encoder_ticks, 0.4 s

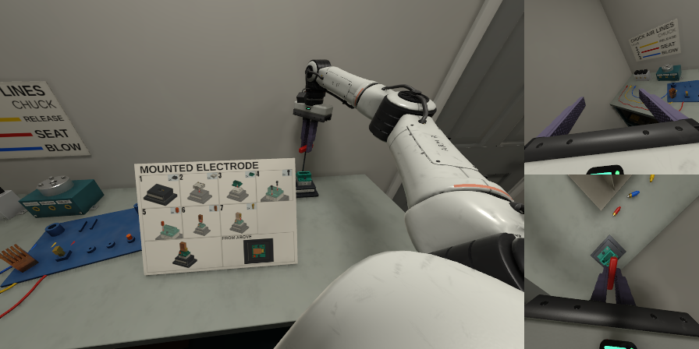R joints 112 59 -104 42 -87 102 -107, 487 -607 1079, 0 0 -100, 100 -2 0, 15. L joints 9 74 60 129 -111 94 7, 398 491 1341, 94 21 -26, 11 -93 -34, 128. Torso joints 386. Base. Head -42 34. Camera 136 -59 1374, 62 -55 -56, -67 -74 0
3325,2719,868,2524,1063,3211,829,15,2146,2884,2726,3517,791,3116,2126,128,386,0,0,2048,1571,2434

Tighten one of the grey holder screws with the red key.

3319,2718,881,2521,1055,3213,1345,0,2146,2885,2725,3517,790,3115,2126,128,386,0,0,2048,1572,2434
